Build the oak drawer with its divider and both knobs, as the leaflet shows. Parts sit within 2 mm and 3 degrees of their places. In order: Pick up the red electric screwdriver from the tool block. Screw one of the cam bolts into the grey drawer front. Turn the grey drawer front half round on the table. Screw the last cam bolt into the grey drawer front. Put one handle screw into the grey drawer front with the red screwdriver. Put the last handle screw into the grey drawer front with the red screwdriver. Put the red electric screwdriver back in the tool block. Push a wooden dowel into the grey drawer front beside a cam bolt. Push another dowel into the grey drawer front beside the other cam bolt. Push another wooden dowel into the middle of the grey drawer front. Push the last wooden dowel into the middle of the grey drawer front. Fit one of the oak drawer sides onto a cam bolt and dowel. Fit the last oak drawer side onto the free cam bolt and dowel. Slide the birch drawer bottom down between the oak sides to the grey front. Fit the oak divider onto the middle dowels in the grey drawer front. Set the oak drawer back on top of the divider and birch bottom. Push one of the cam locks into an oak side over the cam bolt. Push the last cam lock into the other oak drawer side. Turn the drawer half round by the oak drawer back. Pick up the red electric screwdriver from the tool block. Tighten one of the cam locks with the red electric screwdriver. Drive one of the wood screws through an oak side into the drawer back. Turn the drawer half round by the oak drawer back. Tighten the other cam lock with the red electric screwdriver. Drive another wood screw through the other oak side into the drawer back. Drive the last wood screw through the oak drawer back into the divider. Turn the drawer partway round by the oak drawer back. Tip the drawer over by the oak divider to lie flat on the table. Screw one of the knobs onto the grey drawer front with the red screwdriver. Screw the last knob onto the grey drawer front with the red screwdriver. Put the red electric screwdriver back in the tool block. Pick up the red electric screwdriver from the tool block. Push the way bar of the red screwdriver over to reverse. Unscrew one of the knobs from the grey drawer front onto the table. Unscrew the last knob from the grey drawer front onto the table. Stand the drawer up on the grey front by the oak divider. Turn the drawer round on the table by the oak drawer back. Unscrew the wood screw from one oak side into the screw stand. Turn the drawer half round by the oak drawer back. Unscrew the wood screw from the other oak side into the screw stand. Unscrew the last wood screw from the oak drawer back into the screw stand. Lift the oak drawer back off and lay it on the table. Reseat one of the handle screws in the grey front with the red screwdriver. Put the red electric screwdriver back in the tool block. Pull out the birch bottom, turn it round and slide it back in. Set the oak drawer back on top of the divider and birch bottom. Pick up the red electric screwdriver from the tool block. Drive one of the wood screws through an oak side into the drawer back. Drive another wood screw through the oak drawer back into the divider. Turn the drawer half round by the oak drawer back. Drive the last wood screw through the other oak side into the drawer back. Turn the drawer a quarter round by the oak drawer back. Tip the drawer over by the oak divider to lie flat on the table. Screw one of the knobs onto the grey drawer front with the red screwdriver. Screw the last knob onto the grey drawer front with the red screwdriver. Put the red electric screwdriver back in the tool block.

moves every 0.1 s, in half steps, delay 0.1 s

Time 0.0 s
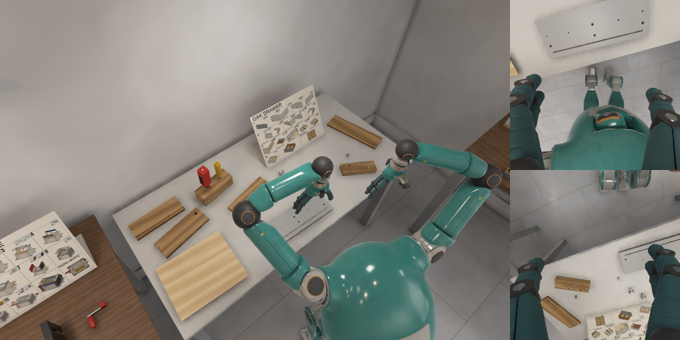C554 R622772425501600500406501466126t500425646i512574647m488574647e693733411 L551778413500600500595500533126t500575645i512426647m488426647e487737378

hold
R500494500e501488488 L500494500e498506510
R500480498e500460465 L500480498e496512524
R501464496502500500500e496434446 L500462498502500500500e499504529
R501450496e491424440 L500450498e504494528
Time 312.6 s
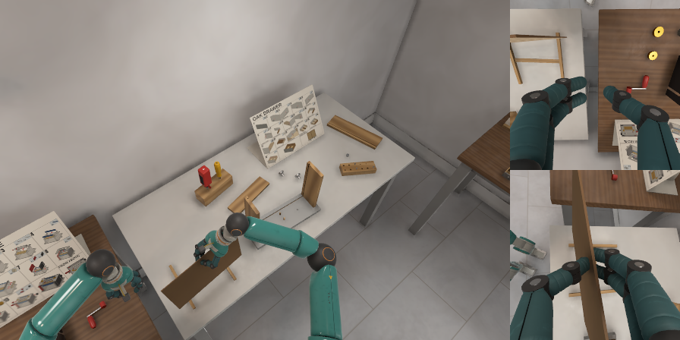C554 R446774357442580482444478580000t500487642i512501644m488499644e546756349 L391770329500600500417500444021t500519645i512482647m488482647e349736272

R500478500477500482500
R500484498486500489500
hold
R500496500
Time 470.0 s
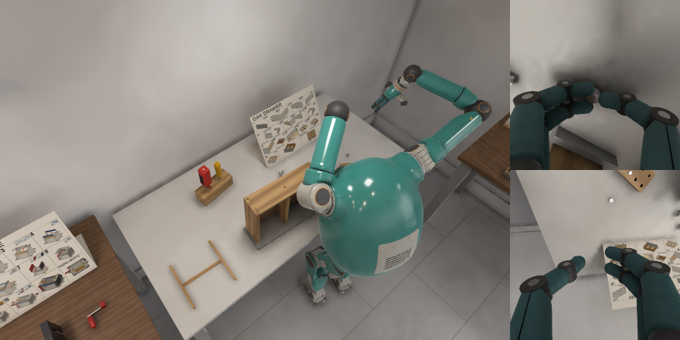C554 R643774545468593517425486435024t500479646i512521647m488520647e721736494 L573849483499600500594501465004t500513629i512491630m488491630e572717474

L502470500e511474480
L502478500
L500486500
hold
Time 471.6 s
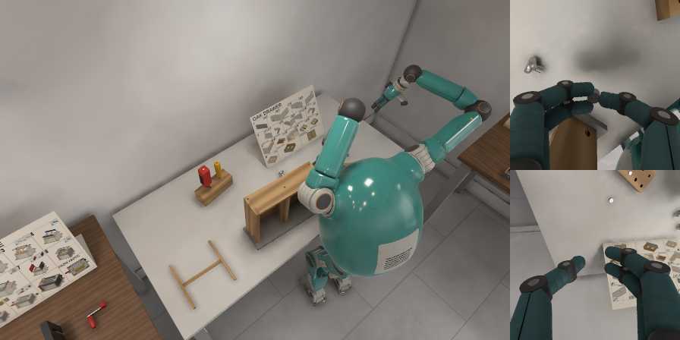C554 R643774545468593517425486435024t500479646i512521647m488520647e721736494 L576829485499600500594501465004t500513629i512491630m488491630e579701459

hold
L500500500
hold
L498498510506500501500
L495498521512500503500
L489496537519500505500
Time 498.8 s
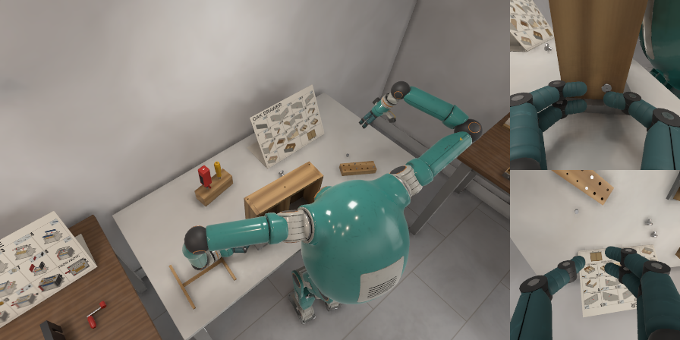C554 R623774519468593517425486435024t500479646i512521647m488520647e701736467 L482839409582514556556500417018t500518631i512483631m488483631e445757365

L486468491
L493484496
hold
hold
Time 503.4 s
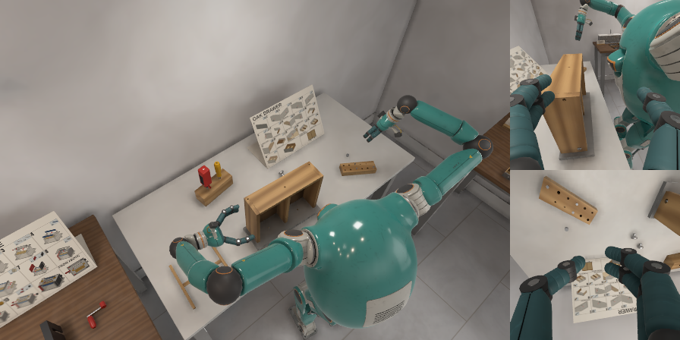C554 R624774498468593517425486435024t500479646i512521647m488520647e701736446 L482766386587513547546509412107t500563646i512438647m488439647e473717315

L543450527536550515500
L541456528538548515500i500499500
L537462527537546517500
L535468527535544516500
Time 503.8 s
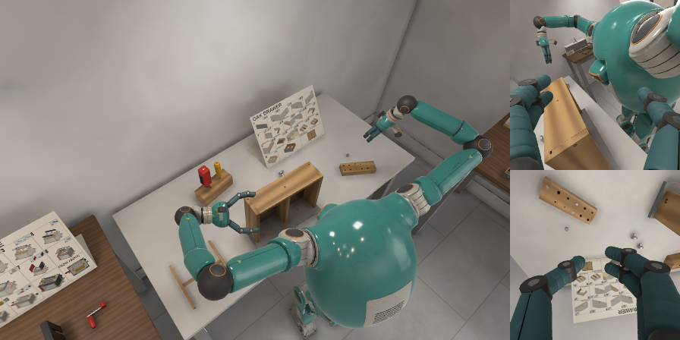C554 R624774498468593517425486435024t500479646i512521647m488520647e701736446 L493754392598517512505539408109t500564646i512438647m488437647e466722319

L532474528535544516500
L530480530537544519500
L528486531537544519500
L526492531537544519500
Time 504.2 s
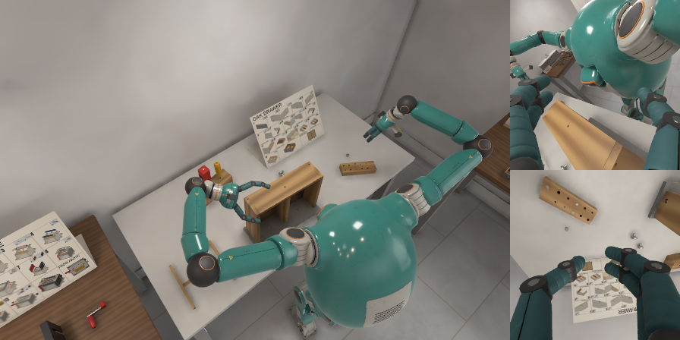C554 R624774498468593517425486435024t500479646i512521647m488520647e701736446 L500748397594531486469560426110t500564646i512437647m488437647e456729331

L525498533537544519500
L524504537537542519500
L524510538539544519500e482518592
L524514538538544521500e491510590
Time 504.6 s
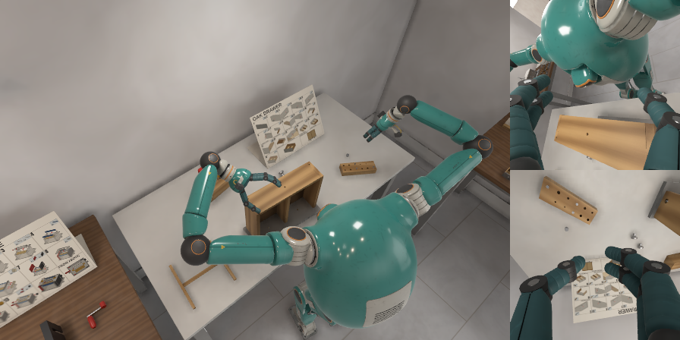C554 R624774498468593517425486435024t500479646i512521647m488520647e701736446 L505748403580550468440569459110t500564646i512437647m488437647e448735350

L524518538538542521500
L521522540538542521500
L521526542538542521500
L523528542536542521500
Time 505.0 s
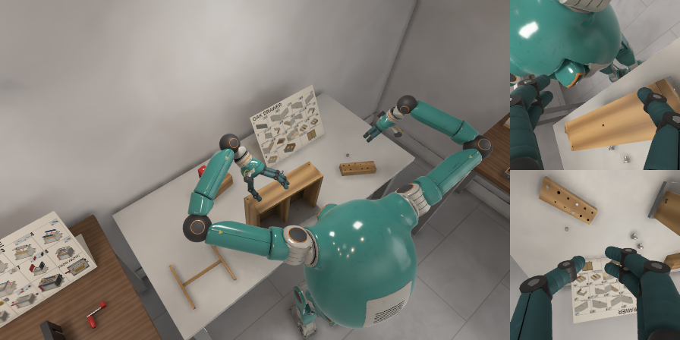C554 R624774498468593517425486435024t500479646i512521647m488520647e701736446 L509752412559572462423564502110t500564646i512437647m488437647e448737369

L524530545536542523500
L526532547538542523500
L526532545538542523500e524492563
L531532544537542525500e527476552
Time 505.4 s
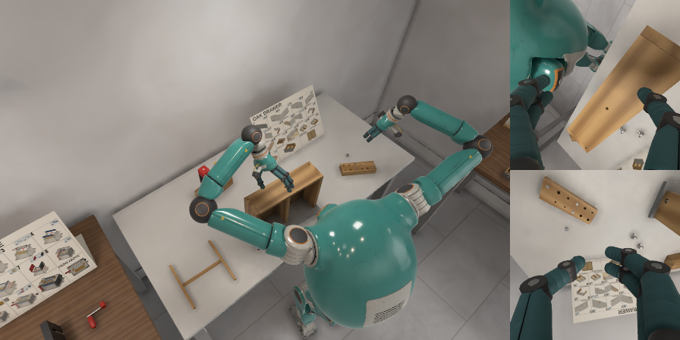C554 R624774498468593517425486435024t500479646i512521647m488520647e701736446 L514759422534589470421544542110t500564646i512437647m488437647e451738386

L532530547537544525500e529466544
L533528545533542524500e530466540
L530526538530536521500
L522518528523526516500
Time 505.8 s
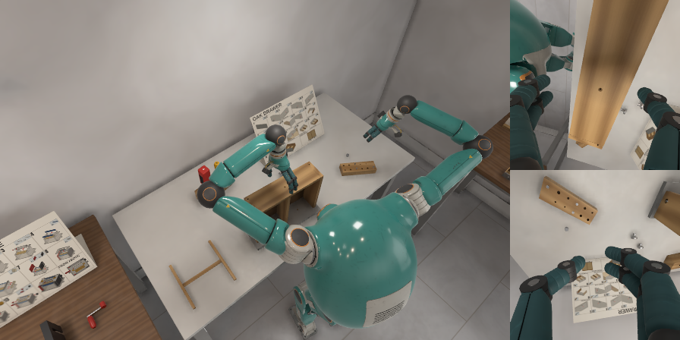C554 R624774498468593517425486435024t500479646i512521647m488520647e701736446 L520766432509599488435515574110t500564646i512437647m488437647e458732397

L513510515514516509500
L504504507507508504500
hold
hold
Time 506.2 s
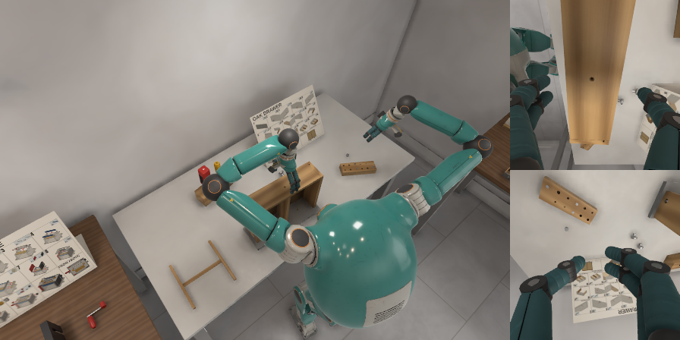C554 R624774498468593517425486435024t500479646i512521647m488520647e701736446 L523769437500600500445500584110t500564646i512437647m488437647e461731401

hold
L502512499t500498500i500502500
L502524499t500494501i500505501m500503501
L502536499t500498500i500501500m500501500
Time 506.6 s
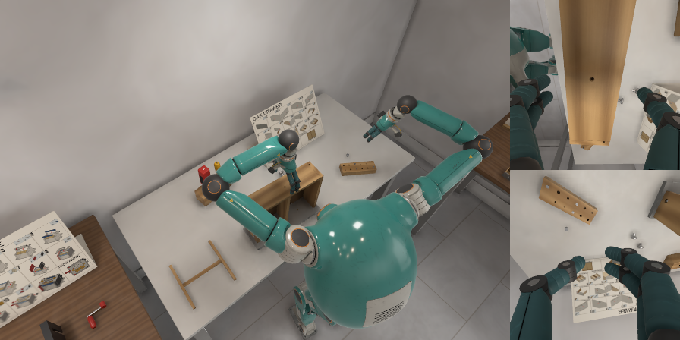C554 R624774498468593517425486435024t500479646i512521647m488520647e701736446 L524771436500600500445500584108t500563646i512438647m488437647e460732401

L502544499t500496501i500503501m500503501
L502544499500502500500t500497500m500503500
L502536499t500501500i500501500m500499500
L500524498t500499500i500502500m500501500
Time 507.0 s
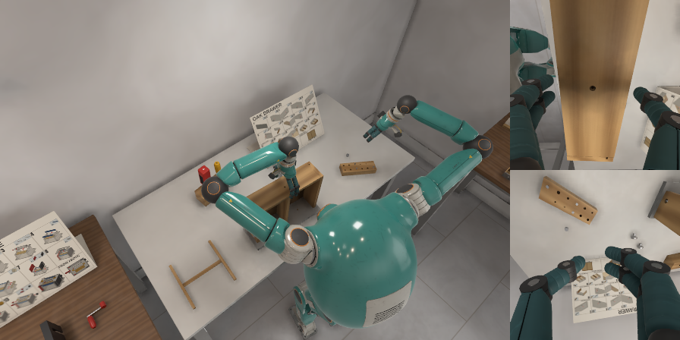C554 R624774498468593517425486435024t500479646i512521647m488520647e701736446 L524779436500600500446500584100t500558646i512441647m488440648e459736402

L500516500t500504499i500498499m500499499
hold
L500502500
Lt500501500
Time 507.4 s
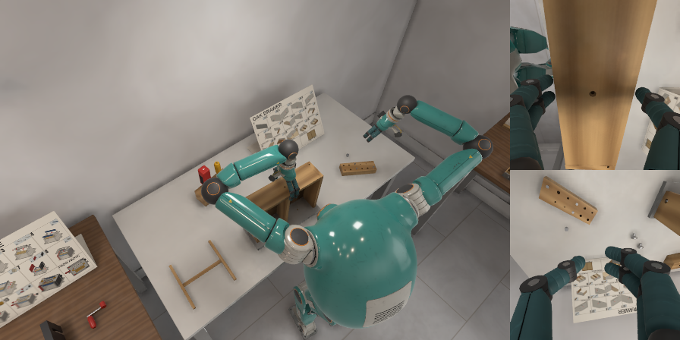C554 R624774498468593517425486435024t500479646i512521647m488520647e701736446 L524782436500600500446500584104t500561646i512440647m488440647e459738402

hold
Lt500494500i500504500m500504500
Lt500487500i500512500m500512500
Li500512500m500512500
Lt500492500i500512500m500512500
Lt500496501i500506501m500506501
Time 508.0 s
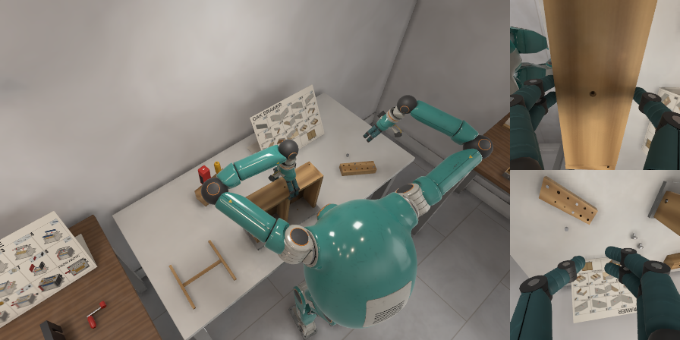C554 R624774498468593517425486435024t500479646i512521647m488520647e701736446 L524782436500600500446500584091t500555645i512446646m488446647e459738402

Lt500474500i500521500m500521500
Lt500455493i500535497m500535497
Lt500449489i500539495m500539495
Lt500448486i500542492m500542492
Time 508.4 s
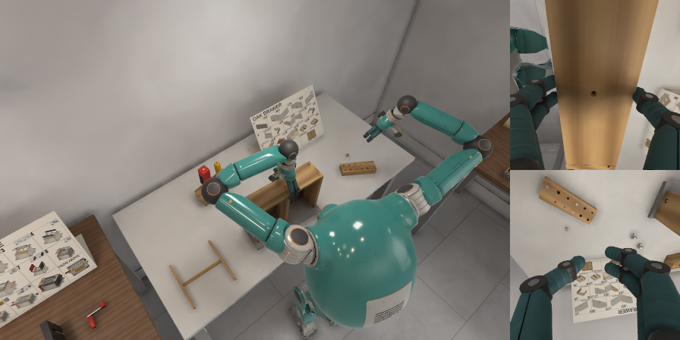C554 R624774498468593517425486435024t500479646i512521647m488520647e701736446 L524782436500600500446500584089t500554646i512448647m488448647e459738402

Lt500448486i500543492
Lm500543492
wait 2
L502500500500508500500
L502500500500518500500
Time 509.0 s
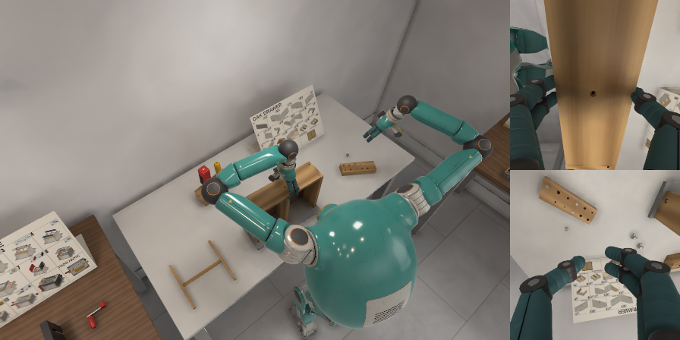C554 R624774498468593517425486435024t500479646i512521647m488520647e701736446 L524782436500600500446500584087t500553645i512448647m488448647e459738402

L502500500500532500500
L504500501500544500500
L504500501500542500500
L504500501500532500500
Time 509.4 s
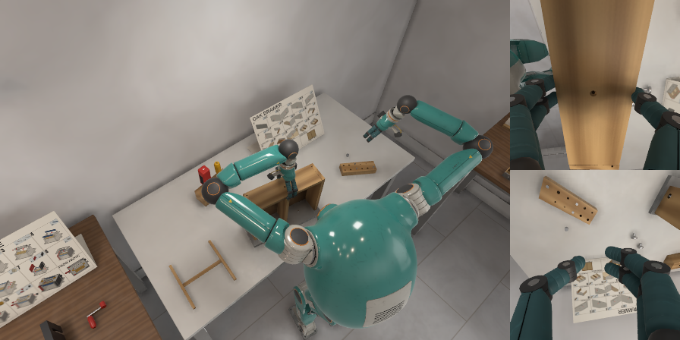C554 R623774498468593517425486435024t500479646i512521647m488520647e701736446 L524782436500600500462500592087t500553645i512448647m488449647e459739403

L502500500
L500500500500506500500
hold
hold
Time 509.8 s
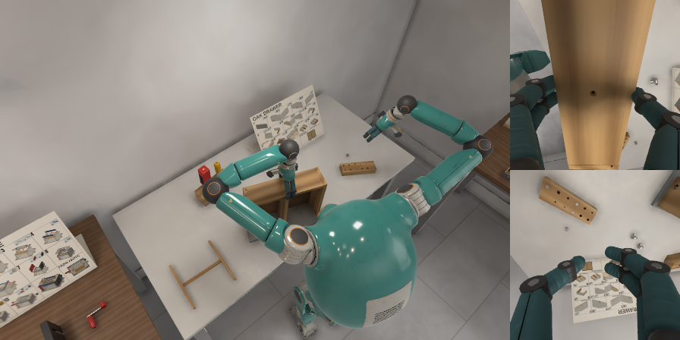C554 R624774498468593517425486435024t500479646i512521647m488520647e701736446 L525782437500600500472500596087t500553645i512448647m488449647e459740403

Lt500460493i500533496m500532496
Lt500486500i500512500m500511500
Lt500501500i500499500m500499500
Lt500502500i500498500m500498500
Lt500502500i500497500m500497500
Lt500503500i500496500m500496500
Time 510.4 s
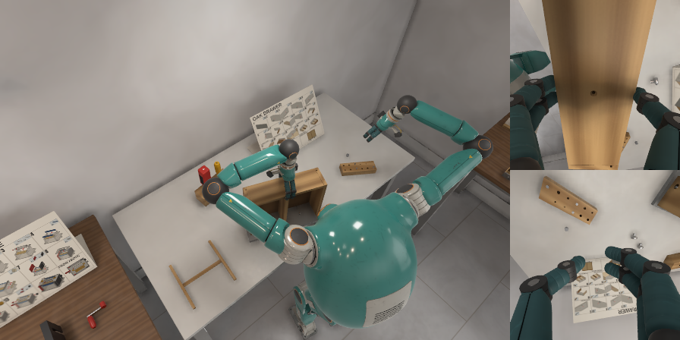C554 R624774498468593517425486435024t500479646i512521647m488520647e701736446 L525782437500600500473500596092t500556645i512446646m488447647e459740403

Lt500511500i500489500m500489500
Lt500509500i500492500m500492500
Lt500505500i500496500
hold
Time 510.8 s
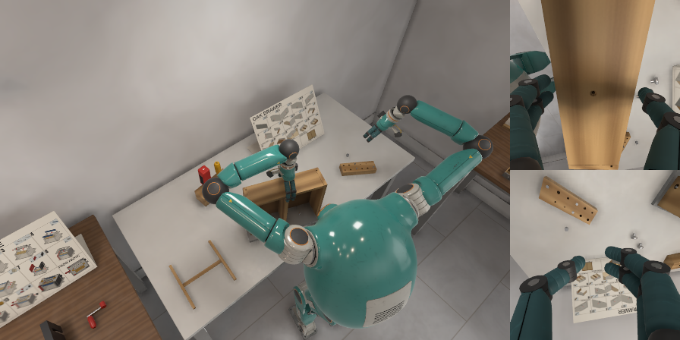C554 R624774498468593517425486435024t500479646i512521647m488520647e701736446 L525782437500600500474500596111t500565645i512437647m488437647e459740403

Lt500499500
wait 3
Rt500497501i500502501m500503501
Rt500484504i500515504m500516504
Rt500468505i500534504m500535504
Rt500455500i500544500m500546500
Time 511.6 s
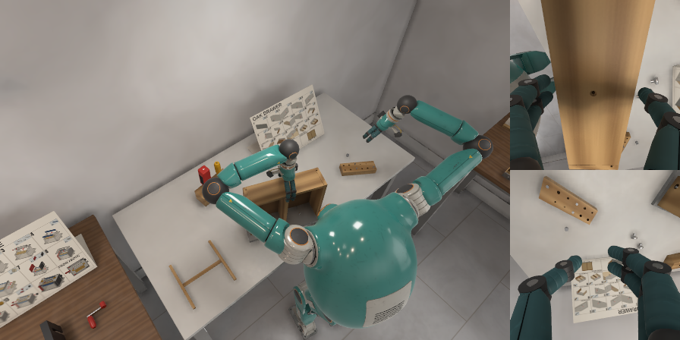C554 R624774498468593517425486435041t500470649i512529650m488528650e701736446 L525782437500600500474500596110t500565645i512437647m488437647e459740403

Rt500461496i500539496m500539496
Ri500524495
hold
hold
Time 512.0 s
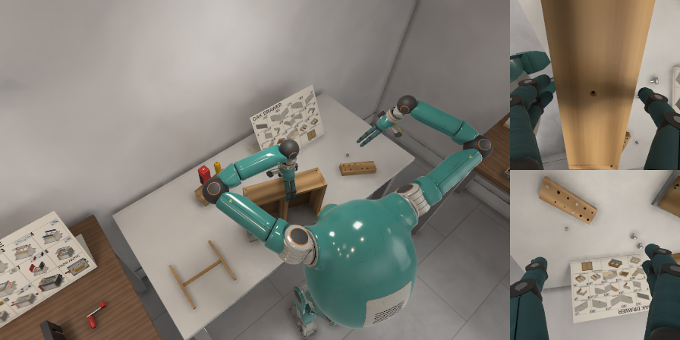C554 R624774498468593517425486435126t500427647i512572648m488572648e701736446 L525782437500600500474500596110t500565645i512437647m488437647e459740403

hold
R498514508499502498500t500508499i500492499m500492499 L500488500
R498532518497504495500t500511500i500488500m500489500 L500474500
R499558533494508492500t500510499i500489499m500489499 L493458496502500499500
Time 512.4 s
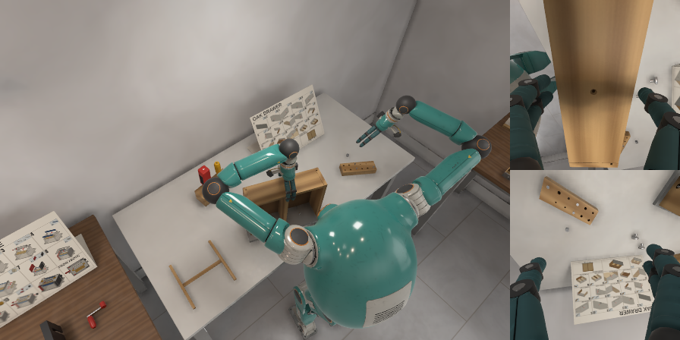C554 R623775498469594517425487436126t500427646i512572647m488571647e701737447 L525781436500600500474500596110t500565645i512437647m488437647e459739403

R498578543490512489500t500508499i500489499m500489499 L479450491
R494592550489514487500t500507500i500489500m500489500 L451456480507500497500
R494598554491514486500t500506500i500488500m500488500 L425470470513500497500e454488397
R493602556492516484500t500506500i500487500m500487500 L405484459515500495500
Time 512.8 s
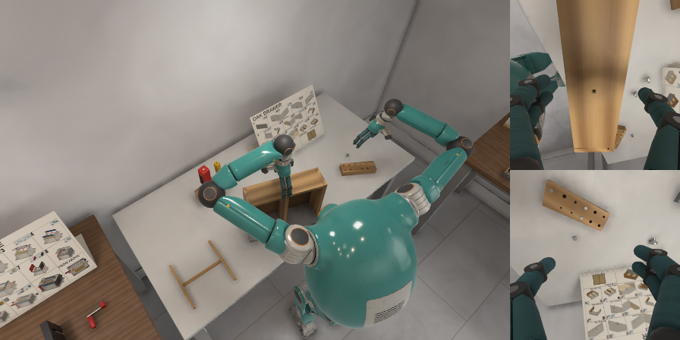C554 R623793509478597512418488444096t500441646i512554646m488554647e696750458 L518771434501600504474496596110t500565645i512437647m488437647e457735397

R494602554490516483500t500507500i500488496m500488496 L400492454516500493500
R495604554489514485500t500508500i500488490m500488490 L394496453518500494500
R495598554491514486500t500509500i500487485m500487485 L394494455517500496500
R496592552491514486500t500509497i500489488m500489488 L392494452517500496500
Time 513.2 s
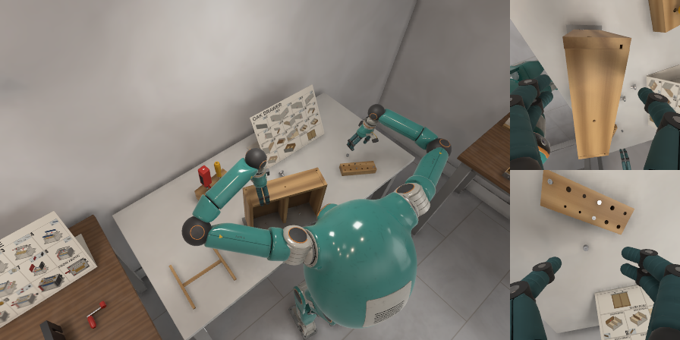C554 R622815520490599505412493454071t500449646i512538640m488538640e686765468 L496769425506598517473485595110t500565645i512437647m488437647e448735363

R497588547491514488500t500509493i500490493m500490493 L390494452518500494500
R498564534494510490500t500509490i500490498m500490498 L397492455517500496500e568462360
R499538522497506493500t500513486i500489499m500489499 L411494461517500498500e558478401
R499518512t500511490i500495500m500495500 L433496470513500497500
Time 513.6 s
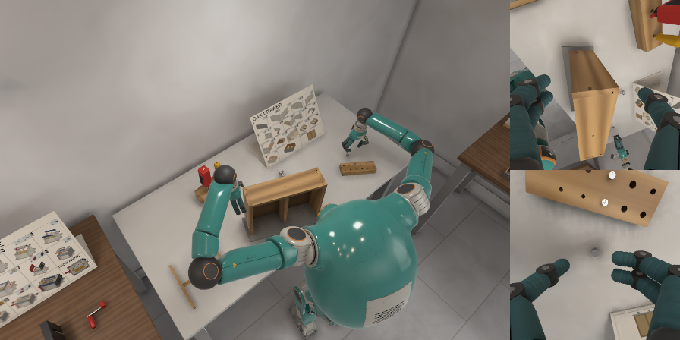C554 R622831529498600499408498462049t500460640i512526631m488526631e674774474 L476768416510595528472475593110t500565645i512437647m488437647e459726327

Rt500509494i500495500m500495500 L457498482507500497500
Rt500506498 L479500491502500500500
Rt500505500
Rt500508500 L500500500
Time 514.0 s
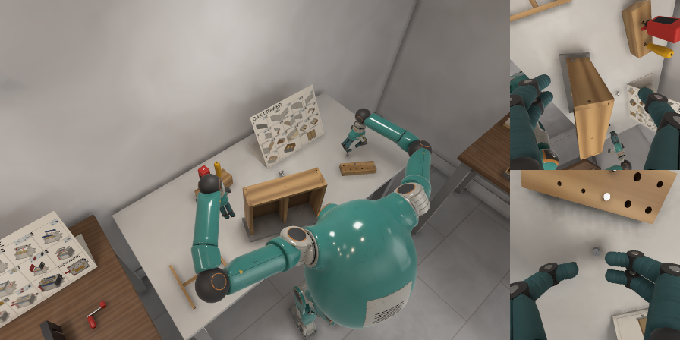C554 R622833530499600499407499463028t500473629i512519631m488519631e672775475 L465768412511593535472469591110t500565645i512437647m488437647e465725318

Rt500507498i500497498m500497498
Rt500503500i500499500m500499500
Rt500503499i500497499m500496499
R500498500t500508496i500493497m500493497
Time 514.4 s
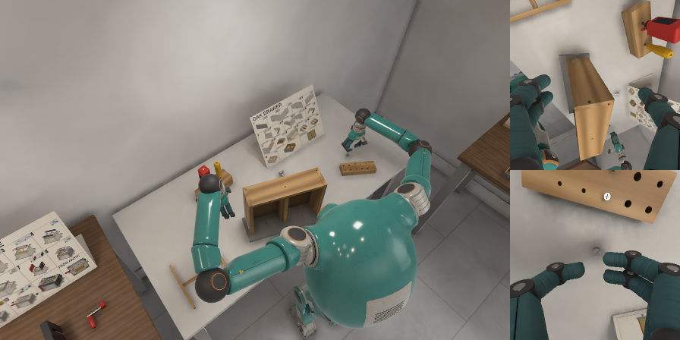C554 R622833530499600500407499463020t500480629i512517630m488517630e672775475 L465768412511593535472469591110t500565645i512437647m488437647e465725318

Rt500501501i500501501m500502501
hold
Ri500505502m500505502
hold
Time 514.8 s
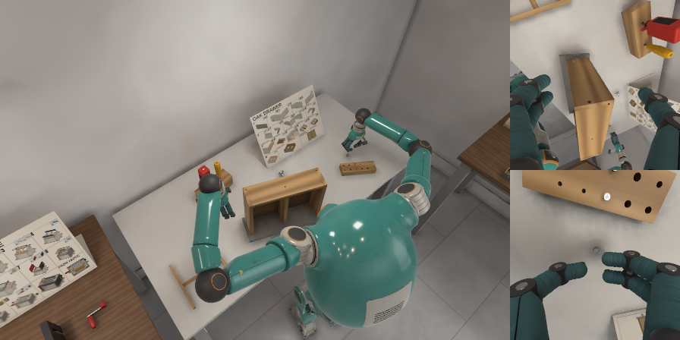C554 R622833530499600500407499463018t500482629i512516630m488517630e672775475 L465768412511593535472470591110t500565645i512437647m488437647e465725318

hold
R497496512508500500500
R496492526518500500500
R492484550535500500500
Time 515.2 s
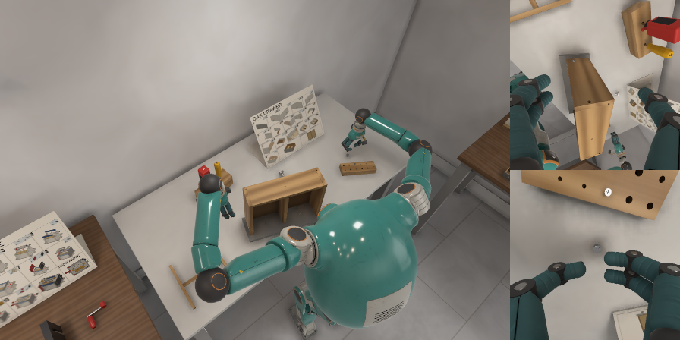C554 R621832532499600504407501463020t500481630i512518631m488518631e672775475 L465768412511593535472470591110t500565645i512437647m488437647e465725318

R488478569549498501500
R482470578557496501500
R477464579559494502500
R471452573561488502500
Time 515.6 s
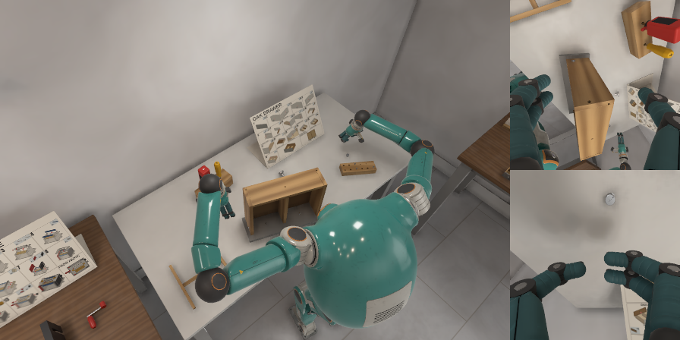C554 R619828545499594533408512463020t500481630i512518631m488518631e674774474 L465768412511593535472470591110t500565645i512437647m488437647e465725318

R464442566561482502500
R456434555559478502500
R450432546555474503500e507498497
R439428531553468502500
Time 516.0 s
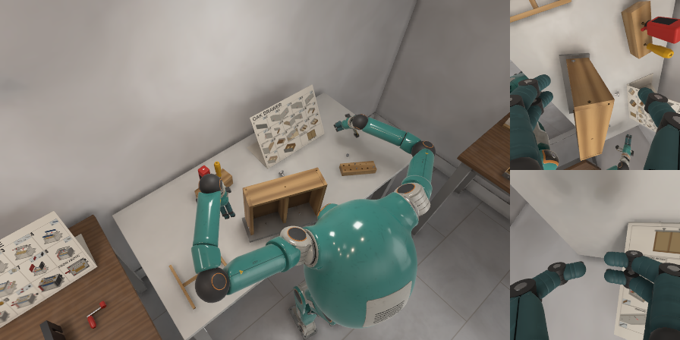C554 R610813562490567573413529460020t500481630i512518631m488518631e675775473 L465768412511593535472470591110t500565645i512437647m488437647e465725318

R432426519551462500500
R429432506548458497500
R425440495542456495500
R424450482537452492500
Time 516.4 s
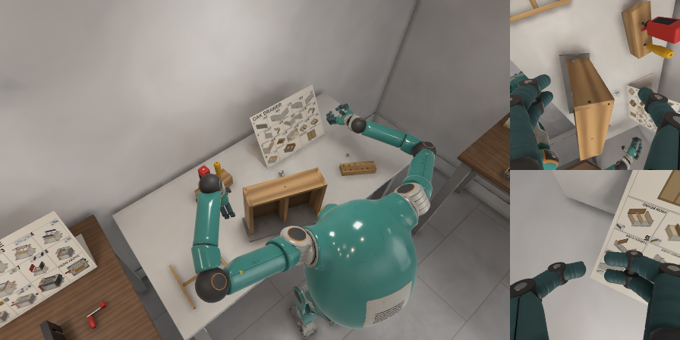C554 R595797565467538586426547451020t500481630i512518631m488518631e676775473 L465768412511593535472469591110t500565645i512437647m488437647e465725318

R423460470533450489500
R427474460528448486500
R431486453524446483500
R439502447520446478500
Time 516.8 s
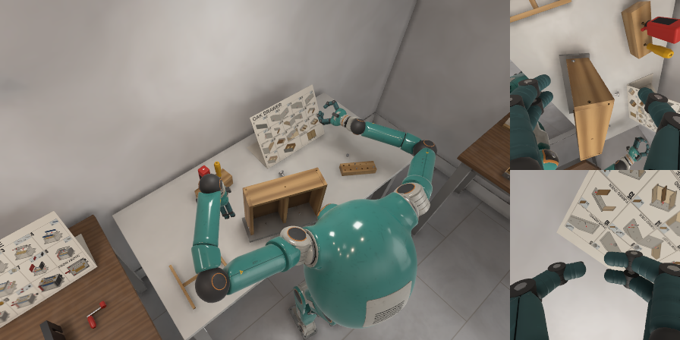C554 R578789558439523575452565441020t500481630i512518631m488518631e676773473 L465768412511593535472470591110t500565645i512437647m488437647e465725318

R444518440515446473500
R463526448510452474500
R479530456506460475500
R489532460504466476500
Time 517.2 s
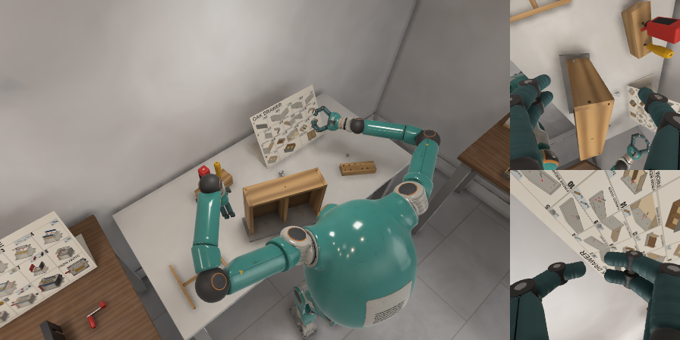C554 R567793546420530552488577437020t500481630i512518631m488518631e674760476 L465768412511593535472470591110t500565645i512437647m488437647e465725318

R498536465502468474500
R506546466501470469500e459422507
R514550466500468467500e455432506
R525562463497466460500e447438506
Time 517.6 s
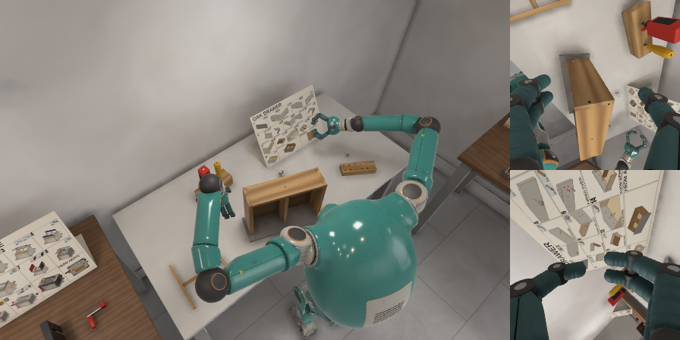C554 R567802538417545533518578440020t500481630i512518631m488518631e668742477 L465768412511593534472470591110t500565645i512437647m488437647e465725318

R541568466497466452500
R562570473496468446500e437446504
R578570481495470441500e441462505
R589566490493474441500e454478504
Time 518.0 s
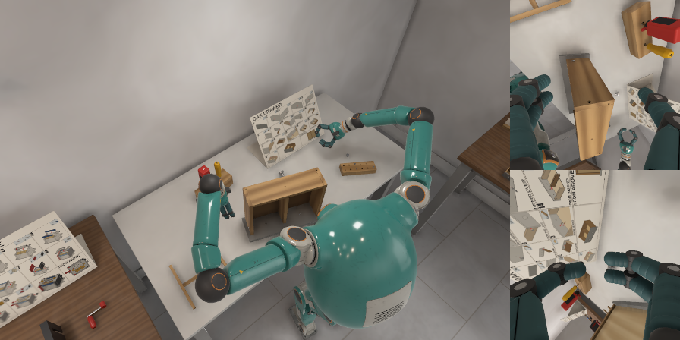C554 R577817530433573512558563448020t500481630i512518631m488518631e656730478 L465768412511593534472470591110t500565645i512437647m488437647e465725318

R591554497495480443500e462490505
R600544505497484444500e475494502
R600530513498488446500e481500504
R603528516498490448500e480508508
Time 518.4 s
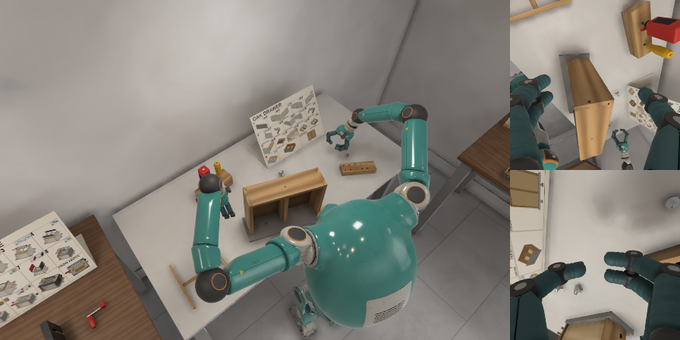C554 R598828530467594502584531456020t500481630i512518631m488518631e649727479 L465768412511593535472469591110t500565645i512437647m488437647e465725318

R596532518499492452500e488520509
R573550513498494463500e494542515
R548564507498496473500e500556516
R522558503e503550513
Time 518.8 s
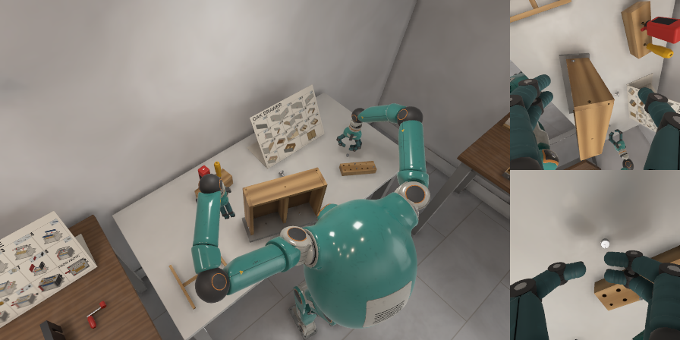C554 R616835533495600500592504460020t500481630i512518631m488518631e647732481 L465768412511593535472469591110t500565645i512437647m488437647e465725318

R506540501e506534508
R500520498e503516503
Re502504500
hold
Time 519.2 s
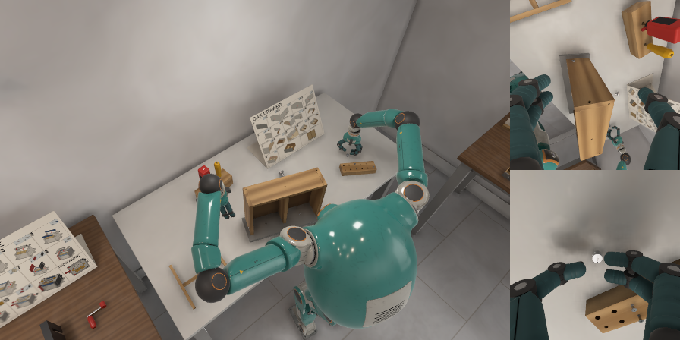C554 R619844533501600499592499461020t500481630i512518631m488518631e648740483 L465767412511593535472469591110t500565645i512437647m488437647e465725318

hold
hold
R500510500
R501522496e503518503
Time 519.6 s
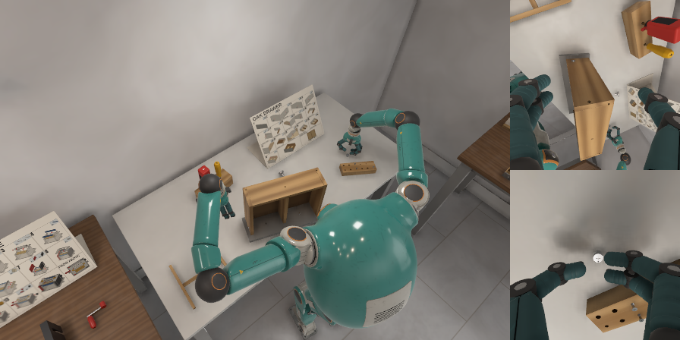C554 R619844533501600499592499461020t500481630i512518631m488518631e648739483 L465768412511593535472470591110t500565645i512437647m488437647e465725318

R499528496e505524503
R499526498e505522503
R499518498e501514502
Re502504500
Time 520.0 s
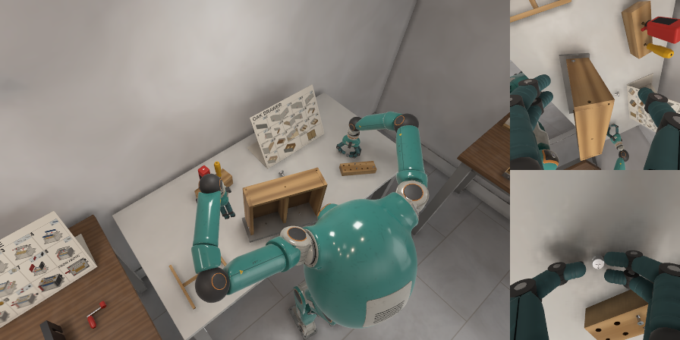C554 R619850532501600499592499461020t500481630i512518631m488518631e648744484 L465768412511593534472470591110t500565645i512437647m488437647e464725318

hold
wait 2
R500502500
R500506500e504510501
R500510500e506514501
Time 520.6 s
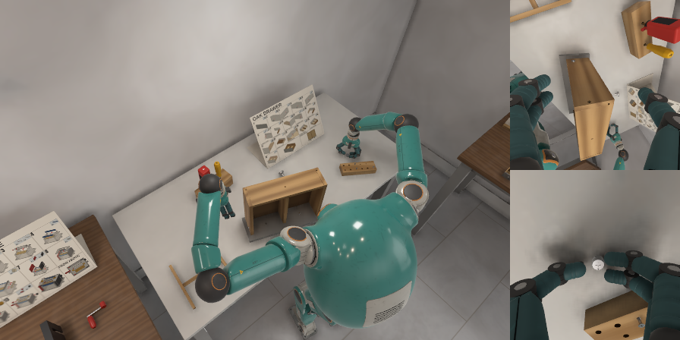C554 R619850532501600499592499461020t500481630i512518631m488518631e649744484 L465768412511593535472470591110t500565645i512437647m488437647e465725318

R500510500e508514502
R500512498e506514501
R500508500e506512499
R500500500e498498500 L500502500
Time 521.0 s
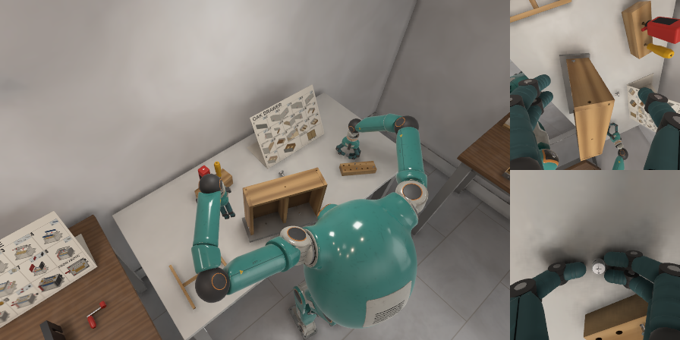C554 R619852532501600499592499461020t500481629i512518631m488518631e650747484 L465768412511593534472470591110t500565645i512437647m488437647e465725318

hold
R500500500
L500498500
Rt500499500
